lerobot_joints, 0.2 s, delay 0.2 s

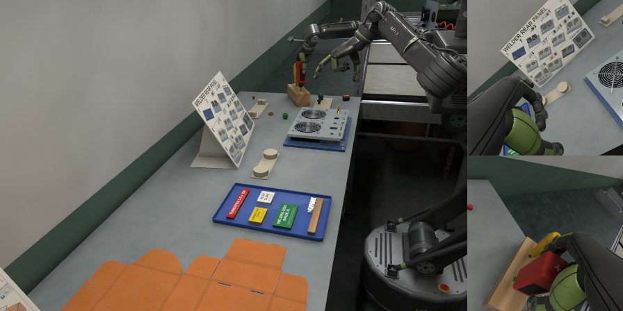R joints 100 33 -100 61 62 -89 91, 650 -342 186, 2 0 -100, 46 -89 1, 61, tips 15 8 124, 24 84 126, 6 85 125, -10 41 60, -22 40 54. L joints 127 69 -90 122 91 -90 54, 404 266 329, -1 -1 -100, -100 1 1, 61, tips 14 -6 125, 19 -31 88, 4 -132 119, -9 -33 68, -19 -34 62. Torso joints 423. Base. Camera 315 1497 690, 33 -82 -47, -94 -34 -7
{"right_j1.pos": 100.3, "right_j2.pos": 32.8, "right_j3.pos": -100.3, "right_j4.pos": 61.2, "right_j5.pos": 62.0, "right_j6.pos": -89.3, "right_j7.pos": 90.8, "right_grip.pos": 63, "right_thumb_x.pos": 15.0, "right_thumb_y.pos": 8.5, "right_thumb_z.pos": 124.1, "right_index_x.pos": 24.4, "right_index_y.pos": 84.0, "right_index_z.pos": 125.5, "right_middle_x.pos": 6.4, "right_middle_y.pos": 84.7, "right_middle_z.pos": 125.4, "right_ring_x.pos": -9.6, "right_ring_y.pos": 41.0, "right_ring_z.pos": 60.1, "right_little_x.pos": -21.5, "right_little_y.pos": 39.5, "right_little_z.pos": 53.6, "left_j1.pos": 126.9, "left_j2.pos": 68.6, "left_j3.pos": -89.9, "left_j4.pos": 122.4, "left_j5.pos": 90.8, "left_j6.pos": -89.9, "left_j7.pos": 53.6, "left_grip.pos": 63, "left_thumb_x.pos": 13.7, "left_thumb_y.pos": -5.6, "left_thumb_z.pos": 124.8, "left_index_x.pos": 19.4, "left_index_y.pos": -30.8, "left_index_z.pos": 87.7, "left_middle_x.pos": 4.4, "left_middle_y.pos": -131.7, "left_middle_z.pos": 118.6, "left_ring_x.pos": -9.2, "left_ring_y.pos": -32.8, "left_ring_z.pos": 67.7, "left_little_x.pos": -19.4, "left_little_y.pos": -33.7, "left_little_z.pos": 61.6, "t1.pos": 423.2, "forward.pos": 0.0, "left.pos": 0.0, "turn_left.pos": 0.0}

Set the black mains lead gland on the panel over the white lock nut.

{"right_j1.pos": 100.7, "right_j2.pos": 32.7, "right_j3.pos": -100.1, "right_j4.pos": 60.9, "right_j5.pos": 62.1, "right_j6.pos": -89.7, "right_j7.pos": 90.3, "right_grip.pos": 60, "right_thumb_x.pos": 15.0, "right_thumb_y.pos": 10.1, "right_thumb_z.pos": 124.2, "right_index_x.pos": 23.4, "right_index_y.pos": 82.4, "right_index_z.pos": 125.6, "right_middle_x.pos": 6.4, "right_middle_y.pos": 83.4, "right_middle_z.pos": 125.4, "right_ring_x.pos": -9.6, "right_ring_y.pos": 40.0, "right_ring_z.pos": 65.1, "right_little_x.pos": -20.9, "right_little_y.pos": 38.9, "right_little_z.pos": 58.6, "left_j1.pos": 127.0, "left_j2.pos": 68.6, "left_j3.pos": -89.9, "left_j4.pos": 122.4, "left_j5.pos": 90.8, "left_j6.pos": -89.9, "left_j7.pos": 53.6, "left_grip.pos": 63, "left_thumb_x.pos": 13.8, "left_thumb_y.pos": -5.3, "left_thumb_z.pos": 124.8, "left_index_x.pos": 19.4, "left_index_y.pos": -30.8, "left_index_z.pos": 87.6, "left_middle_x.pos": 4.4, "left_middle_y.pos": -131.7, "left_middle_z.pos": 118.7, "left_ring_x.pos": -9.7, "left_ring_y.pos": -32.6, "left_ring_z.pos": 67.1, "left_little_x.pos": -18.4, "left_little_y.pos": -33.8, "left_little_z.pos": 62.1, "t1.pos": 423.3, "forward.pos": 0.0, "left.pos": 0.0, "turn_left.pos": 0.0}
